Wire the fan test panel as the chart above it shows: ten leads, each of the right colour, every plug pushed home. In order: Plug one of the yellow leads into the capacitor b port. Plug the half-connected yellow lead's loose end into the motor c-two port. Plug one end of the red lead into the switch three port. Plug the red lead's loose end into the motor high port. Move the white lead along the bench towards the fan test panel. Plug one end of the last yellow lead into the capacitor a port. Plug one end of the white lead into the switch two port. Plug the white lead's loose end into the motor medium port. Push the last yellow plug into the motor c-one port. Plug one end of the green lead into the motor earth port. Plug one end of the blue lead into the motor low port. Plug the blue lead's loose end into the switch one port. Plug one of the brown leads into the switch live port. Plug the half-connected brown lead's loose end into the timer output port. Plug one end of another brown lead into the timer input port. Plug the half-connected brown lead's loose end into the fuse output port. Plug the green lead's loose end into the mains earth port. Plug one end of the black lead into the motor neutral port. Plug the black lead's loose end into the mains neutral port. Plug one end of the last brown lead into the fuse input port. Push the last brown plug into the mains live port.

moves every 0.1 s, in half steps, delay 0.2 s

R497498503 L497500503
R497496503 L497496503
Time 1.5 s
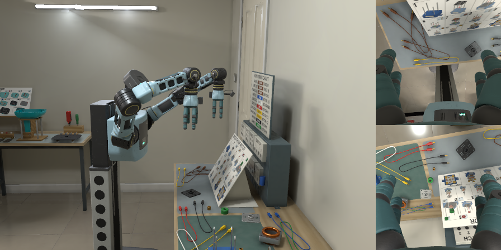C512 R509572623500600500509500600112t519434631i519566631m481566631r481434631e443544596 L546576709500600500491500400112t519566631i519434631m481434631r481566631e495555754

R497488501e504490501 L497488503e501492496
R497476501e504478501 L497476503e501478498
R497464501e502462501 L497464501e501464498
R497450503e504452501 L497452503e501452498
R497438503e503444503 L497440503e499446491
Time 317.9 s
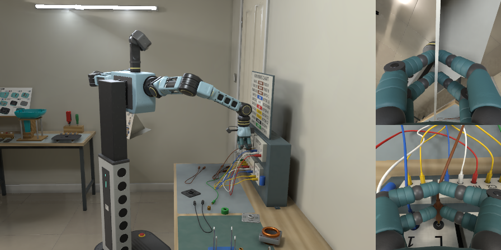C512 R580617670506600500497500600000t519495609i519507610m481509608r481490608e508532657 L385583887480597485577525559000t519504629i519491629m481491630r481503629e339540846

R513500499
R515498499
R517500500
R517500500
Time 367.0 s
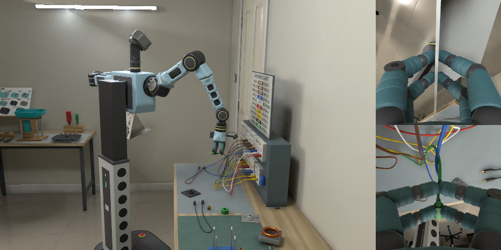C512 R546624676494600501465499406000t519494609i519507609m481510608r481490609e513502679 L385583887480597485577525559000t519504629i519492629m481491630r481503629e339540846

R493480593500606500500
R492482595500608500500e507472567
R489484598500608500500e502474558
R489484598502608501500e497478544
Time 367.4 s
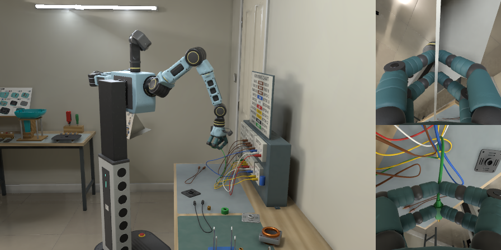C512 R545620691496600504419499441000t519494609i519507609m481510608r481490609e515496691 L385583887480597485577525559000t519504629i519492629m481491630r481503629e339540846

R488484600502608501500e492484527
R489484603502608501500r500504498e493488514
R492484608500608500500e495494507
R494484609500608500500i500493496m500496497r500504497e502498507
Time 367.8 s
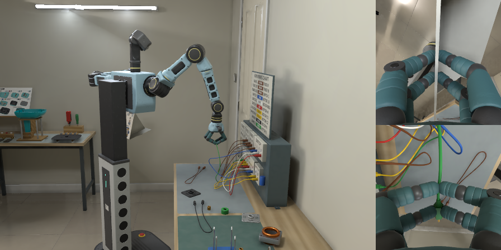C512 R544618708499600505400500496000t519494609i519507609m481510608r481490609e514493697 L385583887480597485577525559000t519504629i519492629m481491630r481503629e339540846

R497484612501610498500m500495497r500505497e507504511
R500486615501610498500t500505496i500492495r500506496e513510516
R504486617501610498500m500494496e519516522
R509486619503610499500t500506496i500491494e524524526
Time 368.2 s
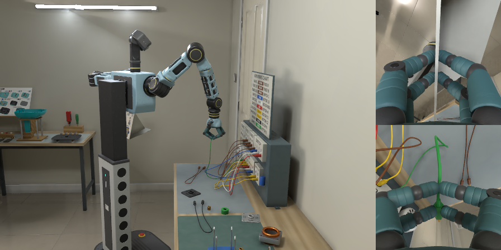C512 R543616726503600504415500553000t519494610i519507610m481510608r481490609e515493700 L385583887480597485577525559000t519504629i519492629m481491630r481503629e339540846

R516488619502608501500i500491493m500493495r500507495e531530531
R524492618502606501500t500506495i500490493m500492495r500508494e537540533
R549500608502594501500t500507495i500490492m500492494e546560530
R577510593503580499500i500489492r500509494e554578522
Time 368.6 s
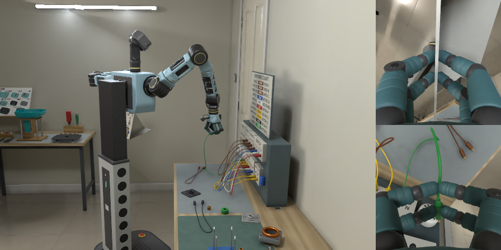C512 R545614745505600501458501591000t519494609i519507610m481510608r481490609e519497705 L385583887480597485577525559000t519504629i519492629m481491630r481503629e339540846

R605518562503554499500e556594504
R620522532e549592501
R614518510
R590512499
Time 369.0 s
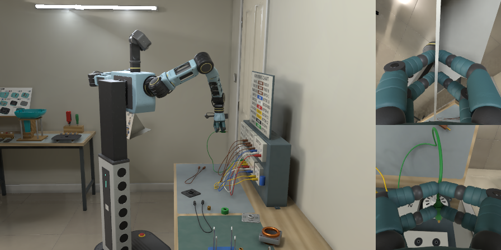C512 R559616758505600499492501600000t519494609i519507610m481510608r481491609e528510708 L385583888480597484577525559000t519504629i519492629m481491630r481503629e339540846

R555504497503502499500
R527500495
hold
hold
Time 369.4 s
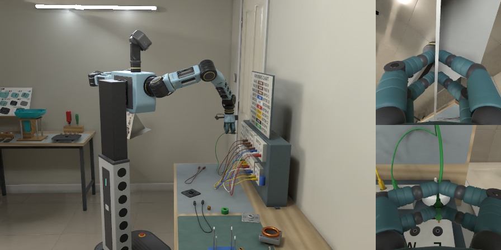C512 R571617759504600500494500600000t519494609i519507610m481510608r481491609e530517709 L385583887480597485577525559000t519504629i519492629m481491630r481503629e339540846

hold
hold
hold
hold
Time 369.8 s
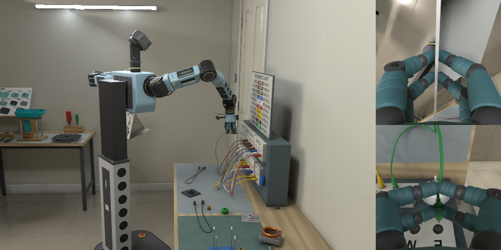C512 R571617758505600500494500600000t519494609i519507610m481510608r481491609e530517709 L385583887480597484577525559000t519504629i519492629m481491630r481503629e339540846

hold
R500500496
hold
R500500496
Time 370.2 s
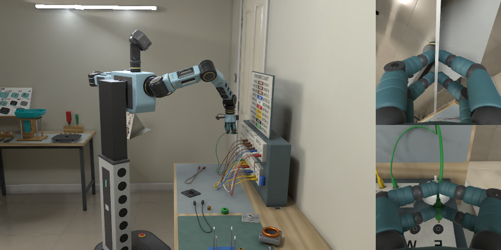C512 R571617758505600500494500600000t519494609i519507610m481510608r481491609e530517709 L385583887480597484577525559000t519504629i519492629m481491630r481503629e339540846

hold
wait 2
R503498497501502496500
R508498496500504494500
R511498498
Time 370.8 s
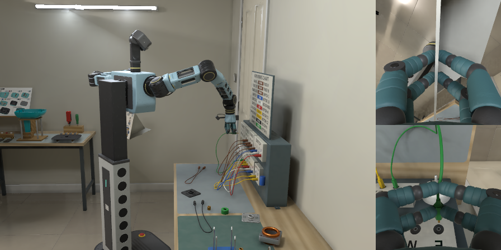C512 R571617758505600500494500600000t519494609i519507610m481510608r481491609e530517709 L385583887480597484577525559000t519504629i519492629m481491630r481503629e339540846

R513498499
R515500499
R516500497
R516500497
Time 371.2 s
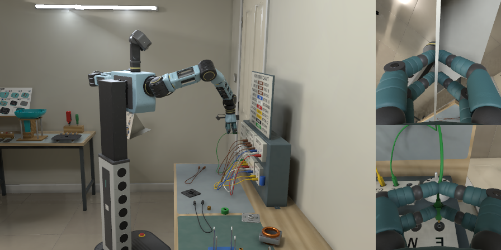C512 R573617758508600500496500600000t519494609i519507610m481510608r481491609e530517710 L385583887480597484577525559000t519504629i519492629m481491630r481503629e339540846

R514500497
R514498497
R514498497
R516498497
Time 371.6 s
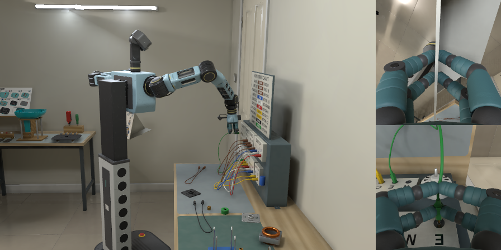C512 R576617758508600500496500600000t519494609i519507609m481510608r481491609e531518711 L385583887480597484577525559000t519504629i519492629m481491630r481503629e339540846

R518500498
R518500498
R518500498m500491494
R520500499
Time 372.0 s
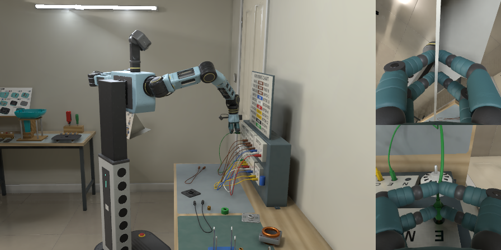C512 R578617759507600500496500600000t519494609i519507609m481510608r481491609e531519711 L385583887480597484577525559000t519504629i519492629m481491630r481503629e339540846

R520500499
hold
hold
hold
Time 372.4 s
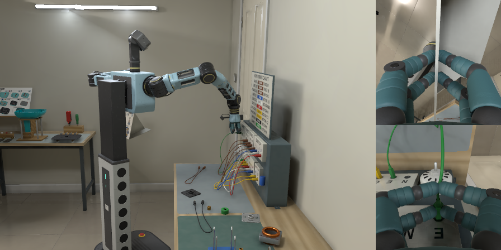C512 R579617759508600500496500600000t519494609i519507609m481510609r481491609e532520712 L385583887480597484577525559000t519504629i519492629m481491630r481503629e339540846

hold
R501500496i500490492m500492494
R495500496t500503497i500494495m500495496r500505496
R493500497t500495499i500503498m500501499r500499499
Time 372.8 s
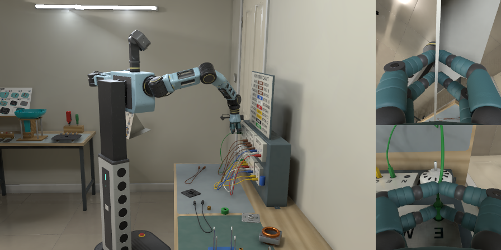C512 R579617759508600500496500600000t519494609i519507609m481510609r481491609e532520712 L385583887480597484577525559000t519504629i519492629m481491630r481503629e339540846

R493496497t500490499i500509499m500506500r500494500
R493484497t500490500i500510500m500507501r500493501
R487468495m500506501r500493501
R460456494i500503501r500497501
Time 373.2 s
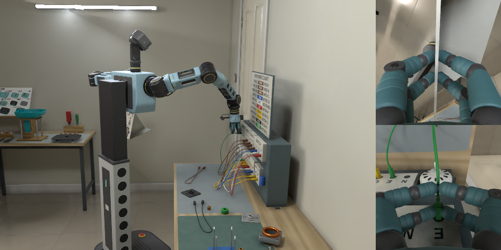C512 R579617759508600500496500600007t519488609i519511608m481512608r481488608e531519711 L386583887480597484577525559000t519504629i519492629m481491630r481503629e339540846

R424454491t500495500i500506500m500506500r500494500e479450464
R383462488t500493500i500508500m500507500r500493500e473448445
R354474484499496502500i500507500e471452440
R344488467499486502500e469458435
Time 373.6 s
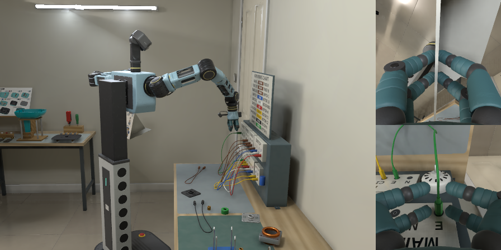C512 R572611758508600500496500600021t519481609i519518609m481519609r481481609e528511706 L385583887480597484577525559000t519504629i519492629m481491630r481503629e339540846

R347502445499474502500
R369518417499456502500
R394530394501442503500
R420540376500430504500
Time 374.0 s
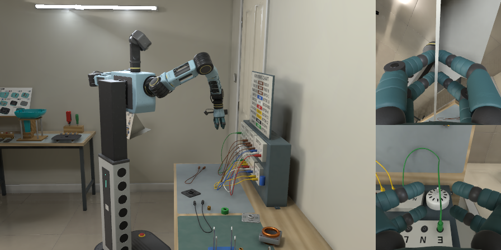C512 R549609753509600501488500599031t519477609i519524609m481523609r481476609e523505695 L385583887480597484577525559000t519504629i519492629m481491630r481503629e339540846

R439544371499422504500
R453546374499422502500e455502421
R462544384499428502500
R472536404497442501500
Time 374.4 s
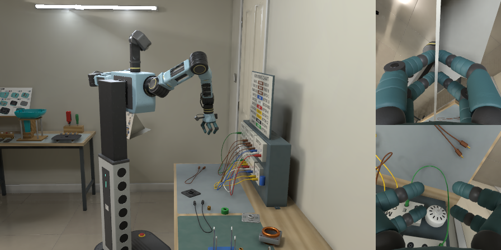C512 R536615734507600504452500588031t519476609i519524609m481523609r481476609e516506678 L385583887480597484577525559000t519504629i519492629m481491630r481503629e339540846

R480526427497456501500
R490516453498472499500
R495508474
hold
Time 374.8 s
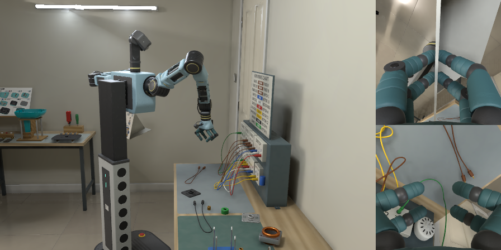C512 R532620720505600506427499569031t519477609i519524609m481523609r481476609e511504674 L385583887480597484577525559000t519504629i519492629m481491630r481503629e339540846

hold
hold
hold
B498496500
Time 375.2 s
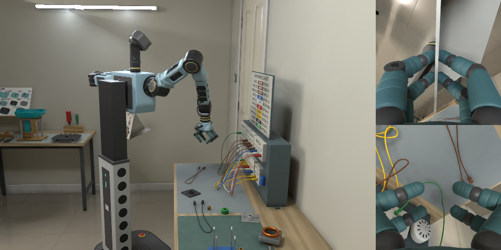C512 R532621718505600506424500565031t519477609i519524609m481523609r481476609e511504674 L385583887480597484577525559000t519504629i519492629m481491630r481503629e339540846

B491486500
B483472500
B477461500
B474457499
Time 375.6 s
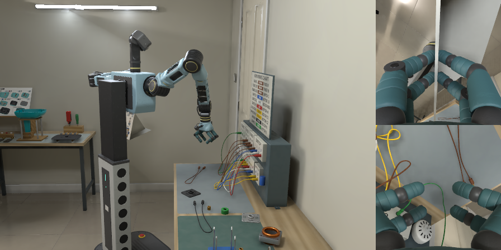C512 R532621714505600505424501566031t519477609i519524609m481523609r481476609e512504667 L386584883480597484577526559000t519504629i519492629m481491630r481503629e339540839

B476460499
B482469500
B490483500
hold
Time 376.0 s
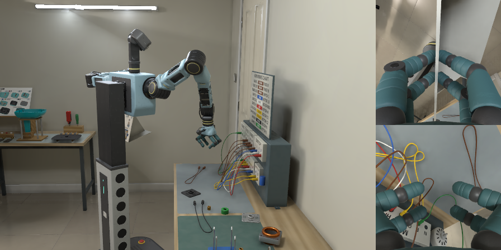C512 R535621690505600507425499566031t519476609i519524609m481523609r481476609e514504648 L389582859480597485577525559000t519504629i519492629m481491630r481503629e342540821

hold
hold
hold
hold
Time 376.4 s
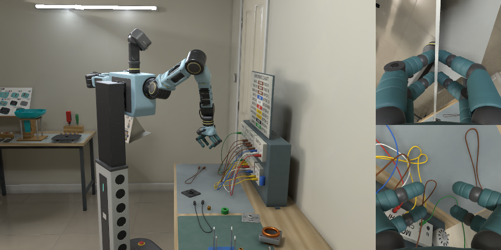C512 R534621692505600506425500566031t519477609i519524609m481523609r481476609e514504647 L388584862480597484577525559000t519504629i519492629m481491630r481503629e342540820

hold
hold
hold
hold
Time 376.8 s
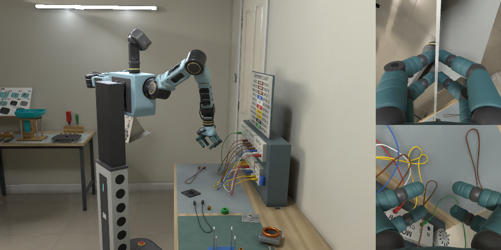C512 R535621691505600506425500566031t519477609i519524609m481523609r481476609e514504647 L389583860480597485577525559000t519504629i519492629m481491630r481503629e342540819

hold
hold
hold
hold
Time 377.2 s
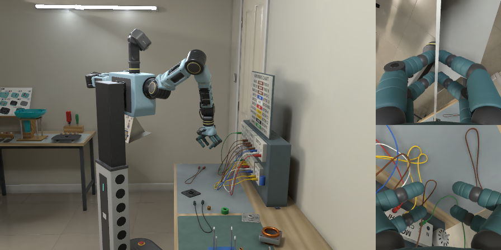C512 R535621691505600506425500566031t519477609i519524609m481523609r481476609e514504647 L389583861480597484577525559000t519504629i519492629m481491630r481503629e342540819

R506498489499498497500
R516494474497494497500e488496491
R532490448493490491500e477492481
R547484419489484489500e464490470
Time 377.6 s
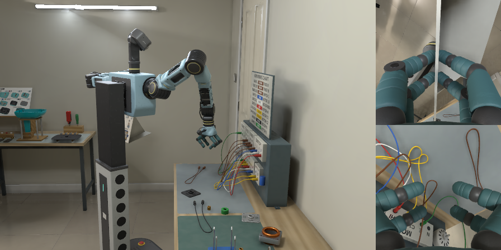C512 R536621690506600506424501565031t519477609i519524609m481523609r481476609e514504647 L389583861480597484577525559000t519504629i519492629m481491630r481503629e342540820

R557478387484478486500e450488462
R557474357481474487500e436490453
R549474335479472488500e425494444
R532480318480470490500e415504436
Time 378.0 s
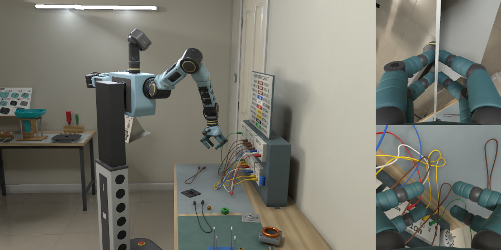C512 R544618675512599500418510556031t519476609i519524609m481523609r481476609e506502641 L389583861480597484577525559000t519504629i519492629m481491630r481503629e342540819

R505490308480468497500e406518431
R476506307484466503500e400532431
R445528320488462508500e397546432
R420552342495462513500e402560436
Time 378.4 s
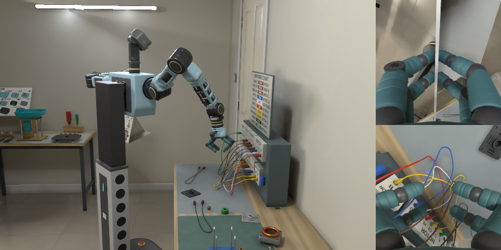C512 R547615646516598493410518540031t519476609i519524609m481523609r481476609e492504630 L389583861480597484577525559000t519504629i519492629m481491630r481503629e342540820

R399572375502460518500e408572442
R390588410508460520500e417578452
R389594444512460519500e427578462
R395594472515462516500e442576472
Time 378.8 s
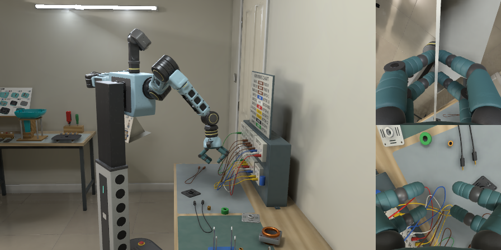C512 R534625624510599495403511520031t519476609i519524609m481523609r481476609e477514621 L389583860480597484577525559000t519504629i519492629m481491630r481503629e342540820

R409584492516466514500e456566480
R428568503515472512500e469554486
R453546506512480509500e478534492
R474526505e489520496
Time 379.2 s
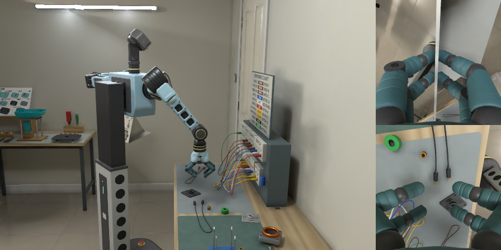C512 R518639621502600505400502501031t519476609i519524609m481523609r481476609e469525617 L388583860480597485577525559000t519504629i519492629m481491630r481503629e342540820

hold
hold
hold
R500500500
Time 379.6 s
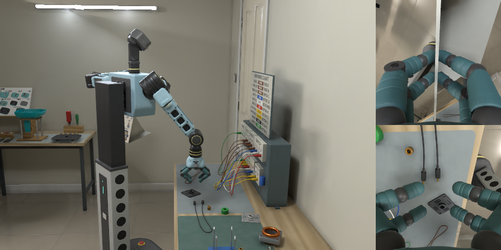C512 R515642621500600508400500496031t519476609i519524609m481523609r481476609e467528616 L389583860480597485577525559000t519504629i519492629m481491630r481503629e342540820

hold
hold
R500500500
R501500503
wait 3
R500512500
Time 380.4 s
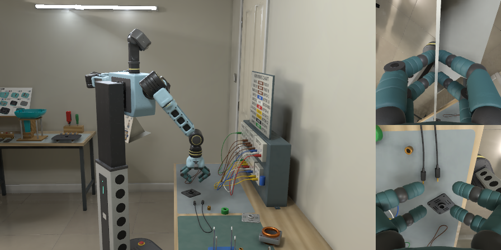C512 R515642622499600508400500496031t519476609i519524609m481523609r481476609e468528616 L389583860480597485577525559000t519504629i519492629m481491630r481503629e342540820

R500526500
R500550500
R500572500e540542496
R501588498e550552497
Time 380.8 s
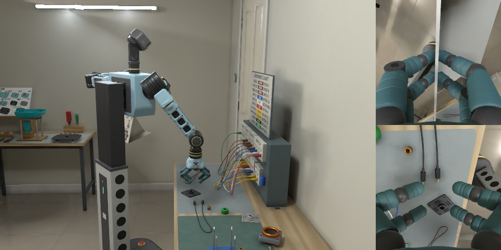C512 R515645622499600508400500496031t519476609i519524609m481523609r481476609e470529616 L388583860480597485577525559000t519504629i519492629m481491630r481503629e342540820

R501594498e551558500
R501582498e546552502
R501564498
R501538498
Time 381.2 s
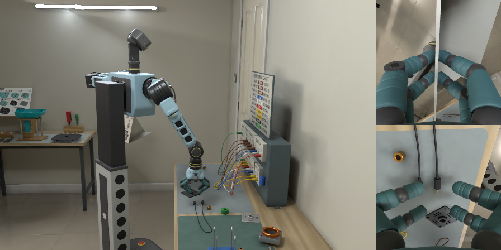C512 R515660622499600509400500496031t519477609i519524609m481523609r481476609e478539616 L389583860480597485577525559000t519504629i519492629m481491630r481503629e342541820

hold
hold
hold
hold
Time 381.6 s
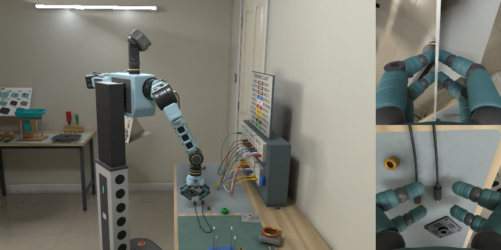C512 R515664622499600508400500496031t519477609i519524609m481523609r481476609e480542616 L389583860480597485577525559000t519504629i519492629m481491630r481503629e342541820

R501514498t500505500i500495500m500495500r500505500e578480519
R501530498e620484534
R501540498t500505500i500495500m500495500r500505500e637496545
R501544496498500499500t500505500i500495500m500495500r500505500e611516546
R500542494t500501499i500498499m500498499r500502499e586526545
